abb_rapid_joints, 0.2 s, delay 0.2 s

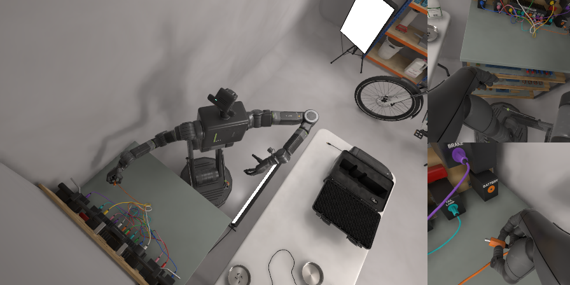R joints -27 21 74 107 27 -74 64, 110 -713 85, 55 -6 -83, -31 -94 -14, 0, tips 17 37 106, 18 59 107, 7 45 63, -10 43 56, -22 42 51. L joints -54 108 47 133 132 -45 16, 235 134 258, -63 -41 -66, -71 65 27, 96, tips 15 12 123, 21 -106 124, 4 -106 125, -13 -107 122, -28 -104 102. Torso joints 395. Base. Camera 755 -456 1720, -43 24 -87, 28 95 13
T_ROB_R: MoveAbsJ [-26.9,20.6,74.0,106.6,27.2,-73.6,64.4], vmax, fine, tool0;
T_ROB_R: g_MoveTo 0.0;
T_ROB_R: Set_thumb [17.4,37.2,105.7];
T_ROB_R: Set_index [18.4,58.6,106.8];
T_ROB_R: Set_middle [6.7,45.1,63.0];
T_ROB_R: Set_ring [-10.0,43.3,55.6];
T_ROB_R: Set_little [-22.0,41.8,50.9];
T_ROB_L: MoveAbsJ [-54.1,108.5,47.1,133.2,132.2,-44.6,15.6], vmax, fine, tool0;
T_ROB_L: g_MoveTo 96.0;
T_ROB_L: Set_thumb [15.0,12.0,123.1];
T_ROB_L: Set_index [21.1,-105.7,124.2];
T_ROB_L: Set_middle [4.0,-106.2,125.3];
T_ROB_L: Set_ring [-12.5,-106.9,121.5];
T_ROB_L: Set_little [-28.1,-104.4,102.2];
Set_torso [394.8];
Set_base [0.0,0.0,0.0];

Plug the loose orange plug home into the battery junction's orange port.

T_ROB_R: MoveAbsJ [-14.1,30.0,71.3,88.4,4.4,-76.2,84.1], vmax, fine, tool0;
T_ROB_R: Set_thumb [22.3,65.9,82.6];
T_ROB_R: Set_index [25.7,30.2,84.9];
T_ROB_R: Set_middle [6.7,44.4,62.6];
T_ROB_R: Set_ring [-10.3,42.7,55.8];
T_ROB_R: Set_little [-21.2,40.9,51.6];
T_ROB_L: MoveAbsJ [-54.1,108.4,47.1,133.3,132.1,-44.6,15.6], vmax, fine, tool0;
